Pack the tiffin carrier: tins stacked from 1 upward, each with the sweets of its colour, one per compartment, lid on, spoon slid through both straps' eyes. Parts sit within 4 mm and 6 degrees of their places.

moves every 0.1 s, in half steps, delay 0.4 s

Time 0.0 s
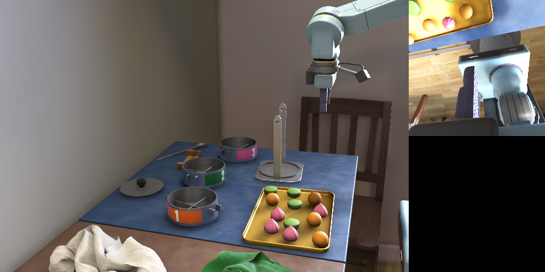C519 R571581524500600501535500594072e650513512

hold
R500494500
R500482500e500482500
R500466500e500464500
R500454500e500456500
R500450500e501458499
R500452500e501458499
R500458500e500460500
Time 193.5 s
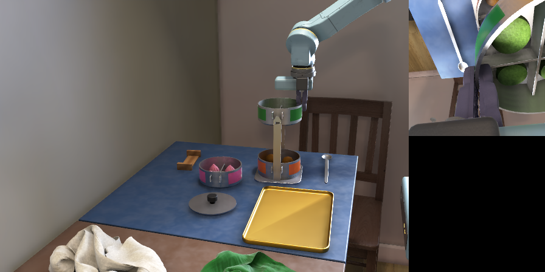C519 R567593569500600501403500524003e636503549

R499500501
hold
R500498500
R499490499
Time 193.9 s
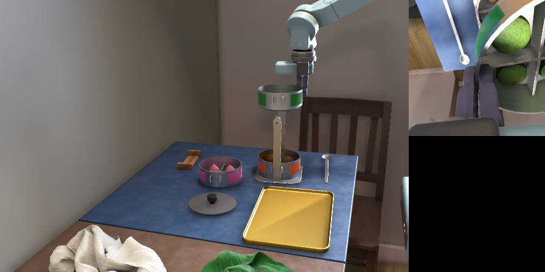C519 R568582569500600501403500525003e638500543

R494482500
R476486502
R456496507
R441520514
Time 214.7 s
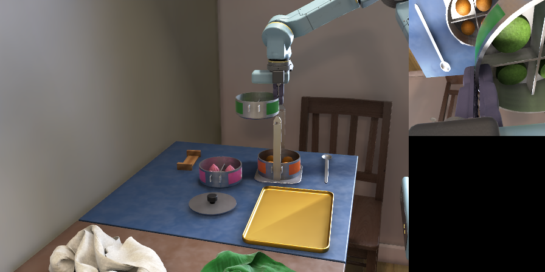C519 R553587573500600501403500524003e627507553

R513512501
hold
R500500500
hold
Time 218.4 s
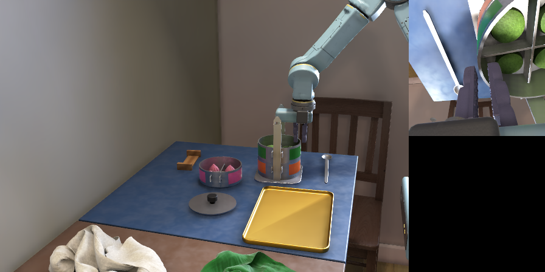C519 R568617569499600501403499524012e626510558

R398514520
R400516510
R397520505
R398524495
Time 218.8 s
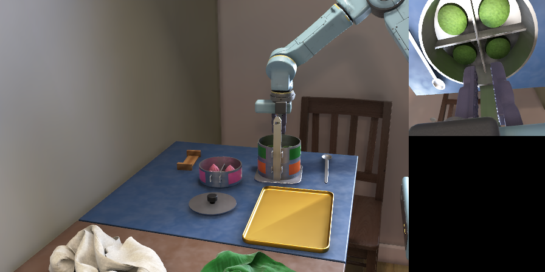C519 R551612577500600501403499524015e618517564

R398526486
R402528479
R404530472
R408534465
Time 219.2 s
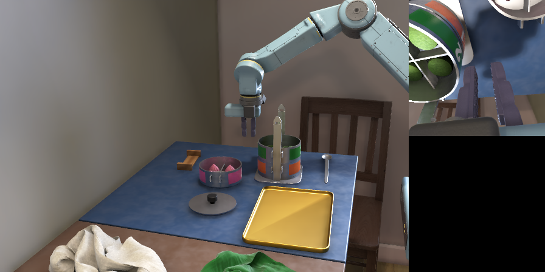C519 R528615581500600500403500524015e601530567

R416536462
R440534469
R467526479
R486512492
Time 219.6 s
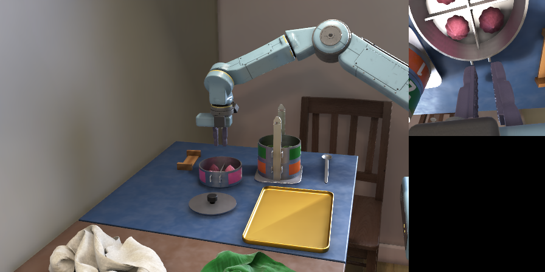C519 R507621576500600501403500524015e583546562

hold
hold
hold
R500518500
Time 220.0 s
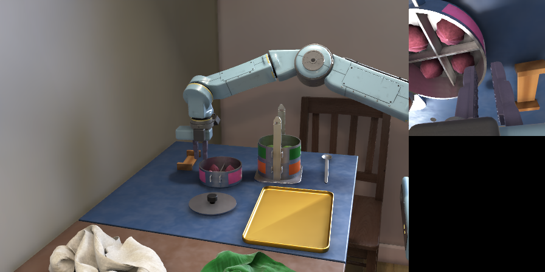C519 R493628570500600501403499524015e571559556

R500534500500498500500
R497538500
R494528500
R493514501
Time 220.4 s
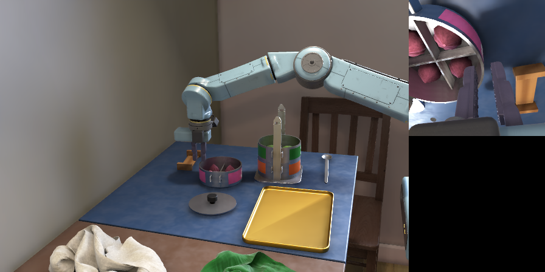C519 R492629570499600501403499524015e571560555

R496506501
hold
R500502500500500500485
hold
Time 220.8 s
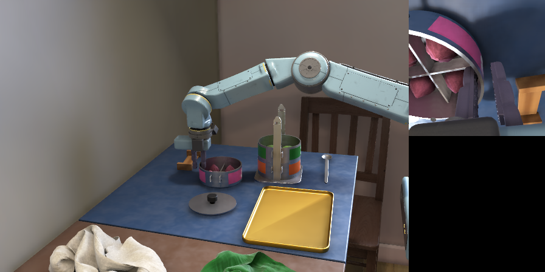C519 R492635570500600501403499523015e569564556

hold
hold
hold
hold
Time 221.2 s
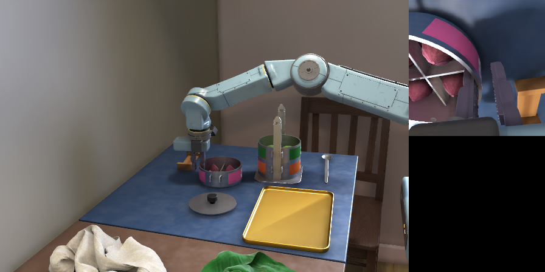C519 R491636570500600501403499523015e569565555

R500498500
R500492500
R500482500
R501464499
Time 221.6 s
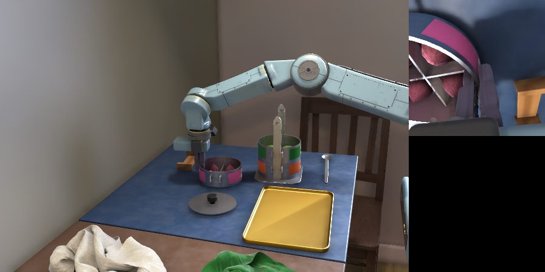C519 R491636570500600501403499523003e569565555

R503448500
R507428501
R511414503
R520404503
R527400504e530444501
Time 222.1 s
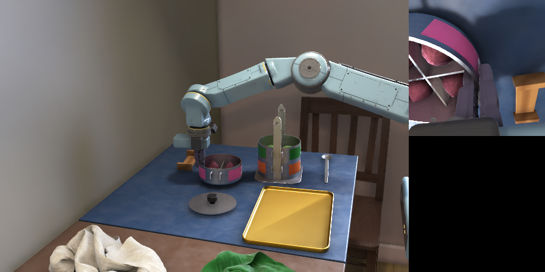C519 R491633570499600501403499523003e570563555

R538400507500502497500
R548408508
R559412508
R569418512
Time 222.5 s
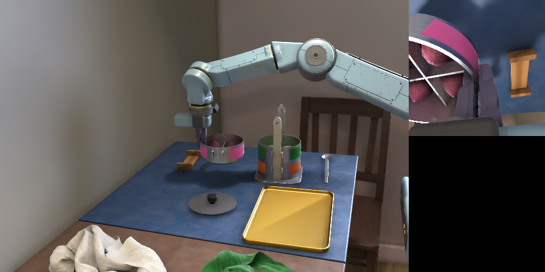C519 R494615570499600501403499523003e573553554

R576432514
R588442514
R591456514
R589470515
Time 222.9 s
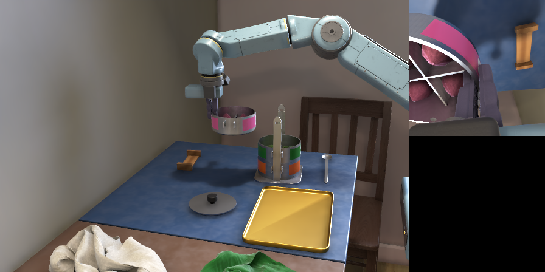C519 R504594572500600501403499524003e584537554

R576488514
R559502511e552472504
R538510507
R521514504
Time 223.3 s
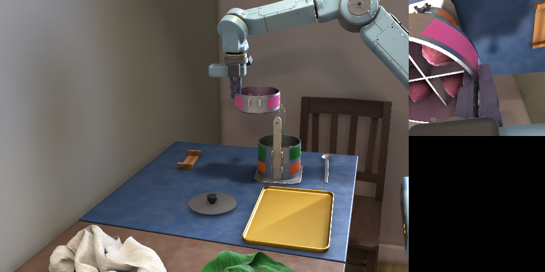C519 R523581575500600501403499524003e601521555

hold
R503502500
hold
hold
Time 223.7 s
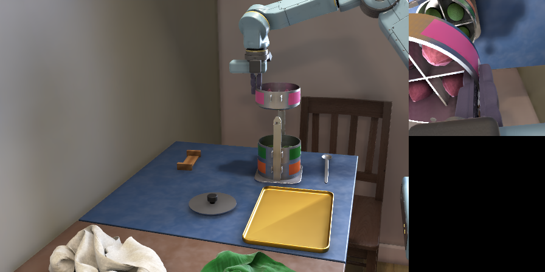C519 R536581577500600501403499524003e613514555

R500510500499504499500
R499522501
R499534501
R500540500
R501544499
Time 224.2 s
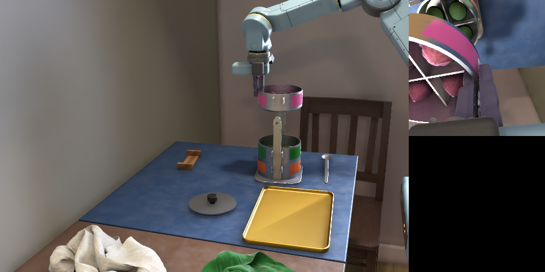C519 R537582577500600501403500524003e614514556

R500548500
R501556499
R501564499
R501558499
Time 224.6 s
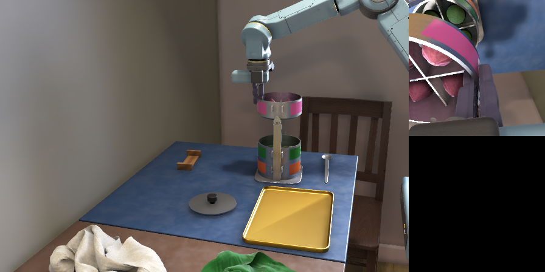C519 R537590577500600501403500526003e612515557

R500542500
R500528500
R501520499
R501512499
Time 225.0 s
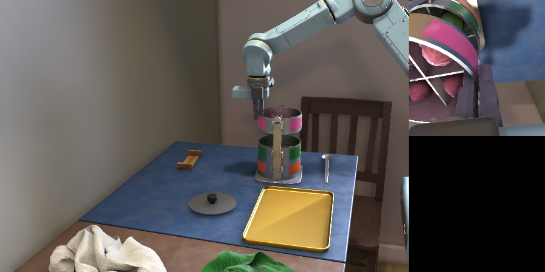C519 R537602577500600501403500525003e609519560

R500506500500502500510
R500502500500502500506
hold
R500500500
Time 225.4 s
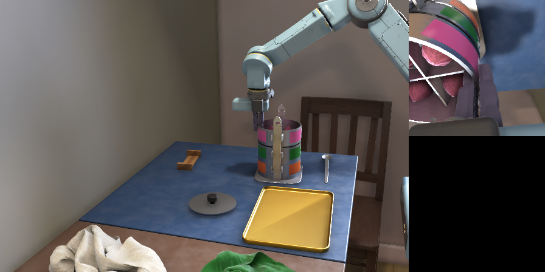C519 R537610577500600501403500525003e607521562

hold
hold
R500492500
R503480500
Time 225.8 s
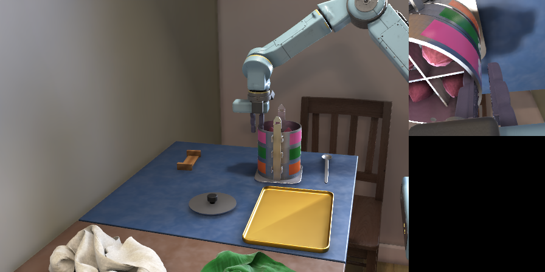C519 R537611577500600500404500526012e607521562

R504466499
R501460493
R481470468
R463490438500498500527
R451516424500496500500
R449534421
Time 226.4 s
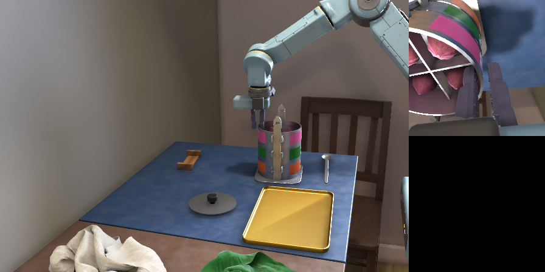C519 R538607577500600500404500526012e609520561

R449544421500498500500e446530483
R450548420500496500500
R450550420
R450550423500498500500
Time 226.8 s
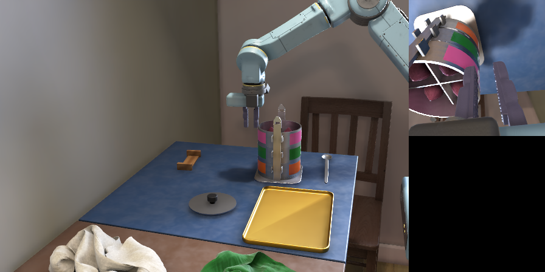C519 R531604565500600501403500525023e604520556

R451550427
R451554427501498501500
R454556427500496500500
R459552431
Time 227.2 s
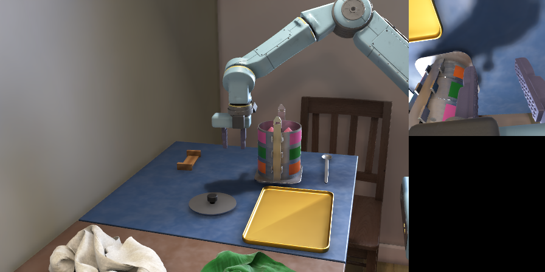C519 R519615548500600500403500523039e591527551

R467544451
R481530470501498501500
R491514489
R497504494
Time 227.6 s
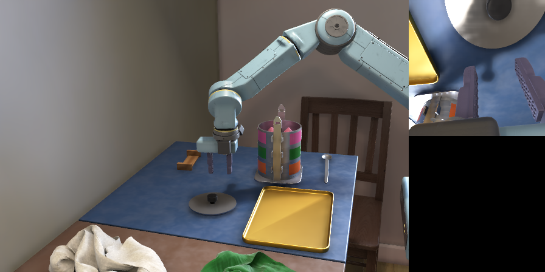C519 R510625534500600501402500521039e579537543

hold
hold
R500518500
R499536501
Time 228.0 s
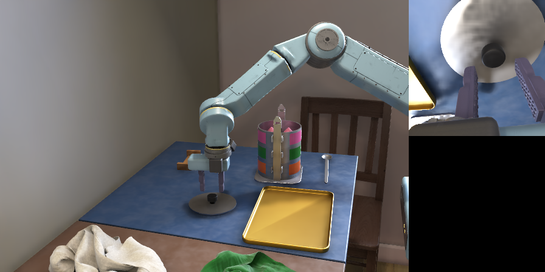C519 R503633524500600501402500520039e573543539

R496538501
R493526501
R493512501
hold
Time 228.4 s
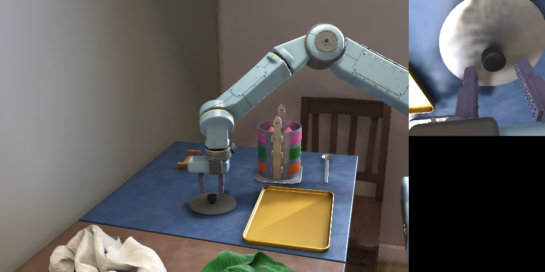C519 R503636524500600501402500520039e572544539

R500500500
R500500500500500500461
hold
hold
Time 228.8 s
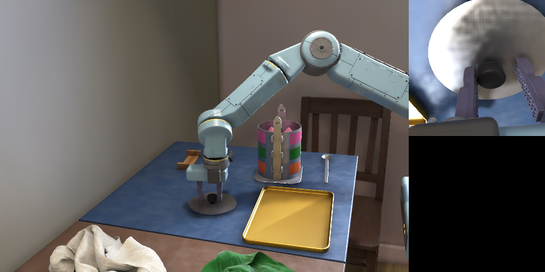C519 R502641524500600501402500520039e570548539

hold
hold
hold
R500498500
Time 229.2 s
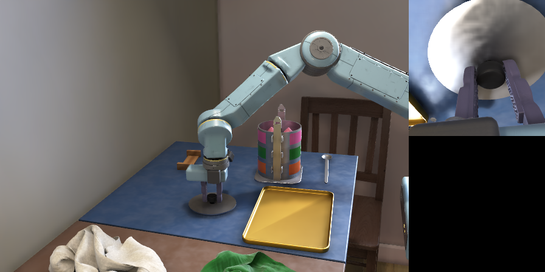C519 R502641524500600501402500520027e570548539

R500484500
R503466503
R513444518
R524426538
